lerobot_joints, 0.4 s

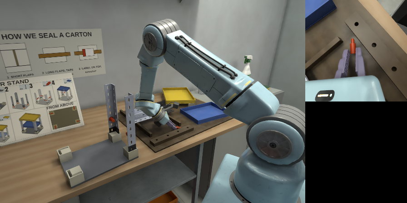R joints 7 55 -13 102 -49 64 -48, 450 -228 24, -55 -45 -71, -64 77 0, 16. Torso joints 578. Base. Camera 90 480 480, 52 -77 -38, -83 -56 -1
{"j1.pos": 6.7, "j2.pos": 55.4, "j3.pos": -13.3, "j4.pos": 102.5, "j5.pos": -48.6, "j6.pos": 64.0, "j7.pos": -48.3, "grip.pos": 23, "t1.pos": 578.1, "forward.pos": 0.0, "left.pos": 0.0, "turn_left.pos": 0.0}

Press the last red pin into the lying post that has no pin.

{"j1.pos": 7.3, "j2.pos": 55.8, "j3.pos": -13.0, "j4.pos": 101.2, "j5.pos": -47.3, "j6.pos": 66.1, "j7.pos": -48.6, "grip.pos": 38, "t1.pos": 578.1, "forward.pos": 0.0, "left.pos": 0.0, "turn_left.pos": 0.0}
